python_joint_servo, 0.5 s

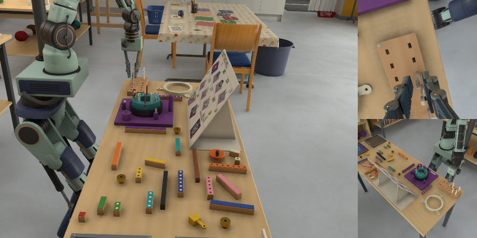R joints -46 21 -2 129 1 30 134, 290 256 87, 0 0 -100, -100 1 0, 20. Torso joints 356. Base. Camera 488 -1375 686, 2 89 -46, 100 0 4
arm.servo_j([-0.805, 0.371, -0.029, 2.253, 0.017, 0.519, 2.344])
arm.gripper.move(0.020)
torso.move(0.356)
base.move(0.000, 0.000, 0.000)

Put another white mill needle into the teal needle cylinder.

arm.gripper.move(0.000)
